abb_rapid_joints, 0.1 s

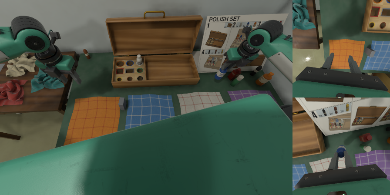R joints -19 67 23 122 67 -95 33, 422 -516 926, 17 -4 -98, -21 -98 0, 20. L joints 92 50 -93 120 90 -88 50, 492 203 981, 0 1 -100, -34 -94 -1, 48. Torso joints 637. Base. Head -15 62. Camera 116 -18 1409, 45 -12 -88, -26 -97 0
T_ROB_R: MoveAbsJ [-18.9,67.4,23.2,121.8,67.1,-94.6,33.0], vmax, fine, tool0;
T_ROB_R: g_MoveTo 19.7;
T_ROB_L: MoveAbsJ [91.9,49.7,-93.4,119.8,89.8,-88.0,50.1], vmax, fine, tool0;
T_ROB_L: g_MoveTo 48.3;
Set_torso [637.3];
Set_base [0.0,0.0,0.0];
Set_head [-15.1,62.0];

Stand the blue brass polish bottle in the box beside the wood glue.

T_ROB_R: MoveAbsJ [-14.7,71.0,23.2,122.9,72.0,-97.8,36.0], vmax, fine, tool0;
T_ROB_R: g_MoveTo 0.0;
